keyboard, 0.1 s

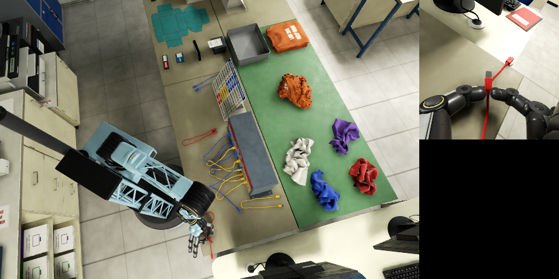R -93 1629 -39, 44 70 -56, -68 -15 -72, 6, tips 0 -17 159, 30 126 155, 0 12 161, -30 126 155. Camera 1659, -5 93 37, 100 5 0

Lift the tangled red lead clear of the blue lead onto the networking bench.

> d1 w11 e1 x6
